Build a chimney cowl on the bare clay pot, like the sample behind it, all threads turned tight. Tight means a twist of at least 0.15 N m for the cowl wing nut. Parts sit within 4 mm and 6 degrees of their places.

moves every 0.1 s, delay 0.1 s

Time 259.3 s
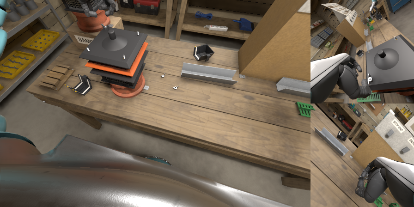C561 R623577289502600504525495597002t518534606i519557608m506545564e628536191 L451561372500600500402500482015t517474606i517432607m506456574e399542313

R465457509501518500500
R466457509501518500500
R473467507500514500500
R487485503
R497497500
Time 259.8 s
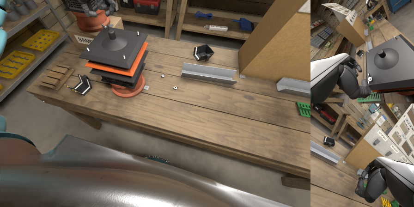C561 R607557293504600505550493586002t518534606i519557608m506545564e632533210 L451561372500600500402500482015t517474606i517432607m506456574e399542312

R501500499500500501500
hold
hold
B500502500
B500508500
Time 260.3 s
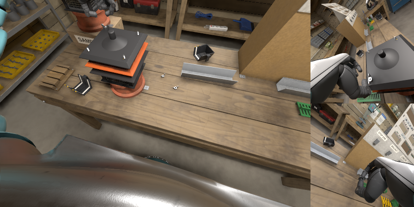C561 R607557293504600505551494586002t518534606i519557608m506545564e632533212 L451561372500600500402500482015t517474606i517432607m506456574e399542313

B500515500
B500523500
B500531500
B500538500
B500544500
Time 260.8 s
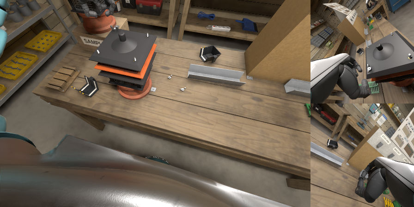C561 R606557293503600505551494586002t518534606i519557608m506545564e634533211 L451560372500600500402500482015t517474606i517432607m506456574e401542312

B500550500
B500555500
B500559500
B500563500
B500566500
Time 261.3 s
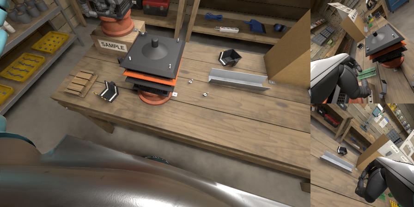C561 R607557293503600505551494586002t518534606i519557608m506545564e635533211 L451561372500600500402500482015t517474606i517432607m506456574e403542312

B500569500
Rt501503498 B500570500
B500570499
B500569499
B500568500
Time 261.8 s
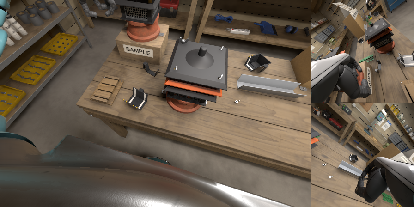C561 R607557293504600505551494586002t518534606i519557608m506545564e636533211 L451561372500600500402500482015t517474606i517432607m506456574e403542311

B500566500
B500562500
B500558500
B500553500
B500548500
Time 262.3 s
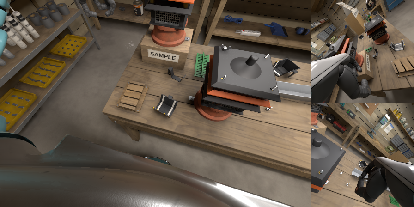C561 R607557293504600505551494586002t518534606i519557608m506545564e635533211 L451561372500600500402500482015t517474606i517432607m506456574e402542312

B500542500
B500536500
B500528500
B500521500
B500513500
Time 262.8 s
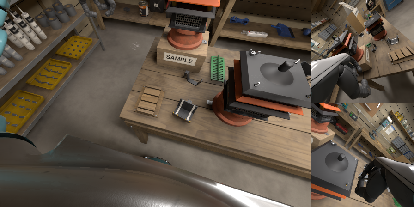C561 R607557293504600505551494586002t518534606i519557608m506545564e634533211 L451561372500600500402500482015t517474606i517432607m506456574e401542312

B500506500
hold
hold
hold
hold
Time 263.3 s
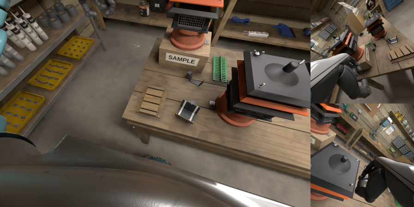C561 R607557293503600505551494586002t518534606i519557608m506545564e632533212 L451561372500600500402500482015t517474606i517432607m506456574e399542313

R500512500
R500523500
R500522500
R499514500
R500506500
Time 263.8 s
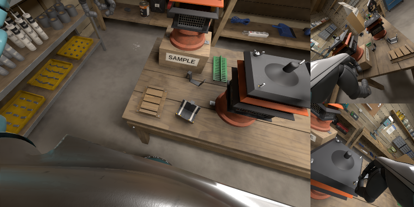C561 R606564293504600505551494586002t518534606i519557608m506545564e632534210 L451561372500600500402500482015t517474606i517432607m506456574e399542313

R500502500
hold
hold
R500505500500500494500
R501508500499500489500
R500508500499500491500
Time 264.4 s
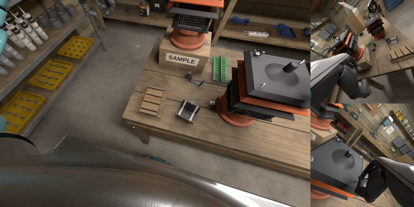C561 R607566293507600505551492586002t518534606i519557608m506545564e632535210 L451561372500600500402500482015t517474606i517432607m506456574e399542313

R500506500500500496500
R500506500
R500506500
R500506500
R500505500
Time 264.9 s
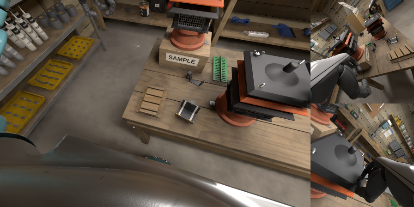C561 R607570293515599505550489586002t518534606i519557608m506545564e632535212 L451561372500600500402500482015t517474606i517432607m506456574e399542313

hold
hold
hold
R500494500t500501500i500498499
R500486500501500501500t501500500i500499500
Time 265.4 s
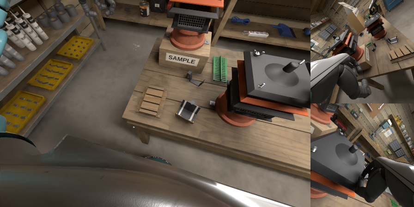C561 R607571293515599504550489586002t518534606i519558608m506545564e632536212 L451561372500600500402500482015t517474606i517432607m506456574e399542313

R500478502502499502500t500499500i500501500
R501476504503499502500t500498500i500503500
R504484506504500503500t499493501i499509500m500499504
R507494508505500503500t498488500i498513499m500500506
R508501508504500503500t497486501i498517499m500500506
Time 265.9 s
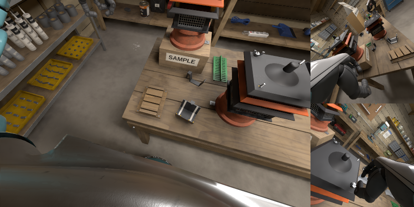C561 R608562295511599510550486586009t518530607i518562608m506544566e632534211 L451561372500600500402500482015t517474606i517432607m506456574e399542313

R507503509503500502500t496486507i497518506m500500506
R504504510502500501500t498484514i498518515
R499504510t499481516i499516516m500499503
R495503514t503482511i500512511
R494501519t502489505m500500501
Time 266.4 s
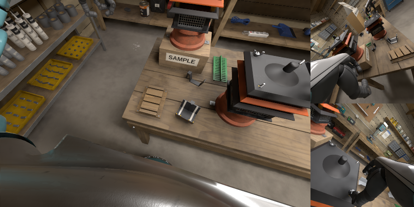C561 R610563301508599513550484585048t515504622i515591623m506543574e632535212 L451561372500600500402500482015t517474606i517432607m506456574e399542313

R500501520t502497501i500504501
R510501517t502501501
R518501507
R520500497t499502500
R514500487t497502500
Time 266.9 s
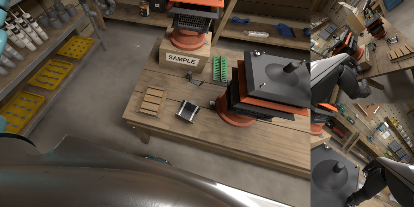C561 R613564308508599513550485585060t519495625i515596625m506544574e633535218 L451561372500600500402500482015t517474606i517432607m506456574e399542312

R505500481
R494500481t495500499
R484500487t496499499
R480501499t498498499
R482500510t500497499
